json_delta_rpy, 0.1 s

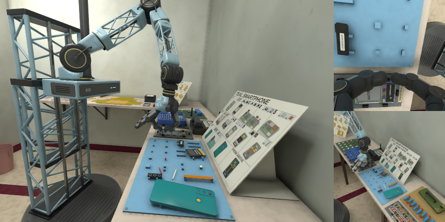R 541 22 44, -9 -2 -100, -97 -24 10, 5, tips 0 -16 159, 30 125 157, 0 13 160, -30 124 157. Camera 740 -684 314, -25 94 -22, 96 27 6

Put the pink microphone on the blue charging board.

{"arm": {"position": {"x": 9.3, "y": -26.2, "z": -0.1}, "rotation": {"roll": 0.0, "pitch": -0.4, "yaw": 0.0}, "grip": 0.03}}
